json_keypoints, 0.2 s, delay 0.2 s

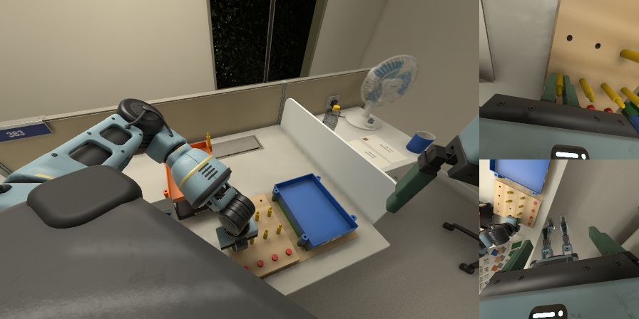R 347 -116 455, 0 0 -100, 0 -100 0, 110. L 323 174 47, 1 1 -100, 80 -61 1, 13. Base. Head 32 44. Camera 128 44 658, 61 38 -69, 53 -85 0
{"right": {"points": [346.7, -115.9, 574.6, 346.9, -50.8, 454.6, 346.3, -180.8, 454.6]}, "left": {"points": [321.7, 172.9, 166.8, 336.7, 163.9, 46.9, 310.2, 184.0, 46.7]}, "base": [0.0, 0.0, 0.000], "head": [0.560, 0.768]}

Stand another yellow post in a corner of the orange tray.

{"right": {"points": [347.0, -115.9, 574.7, 347.2, -50.8, 454.7, 346.5, -180.8, 454.7]}, "left": {"points": [321.6, 173.0, 180.7, 331.3, 168.0, 60.8, 315.4, 180.1, 60.7]}}
